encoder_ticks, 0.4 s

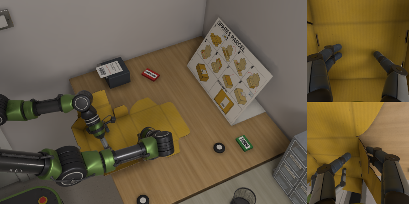R joints 1 39 44 52 -93 90, 646 -114 809, -15 22 -97, -1 -98 -22, 33, tips 0 -25 145, 12 26 147, -12 24 147. L joints -19 6 92 35 -77 94, 531 16 782, 28 0 -96, -12 -99 -3, 76, tips 0 47 146, 12 -46 146, -12 -46 147. Torso joints 616. Base. Camera 354 -854 2121, 26 57 -78, 91 -42 0
2059,2488,2551,2643,995,3066,33,0,-25,145,12,26,147,-12,24,147,1837,2115,3094,2450,1170,3114,76,0,47,146,12,-46,146,-12,-46,147,616,0,0,2048

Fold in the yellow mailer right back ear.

2091,2493,2517,2698,987,3005,31,0,-25,145,12,24,147,-12,24,146,1839,2115,3067,2454,1190,3097,78,0,50,146,12,-46,146,-12,-44,148,614,0,0,2048
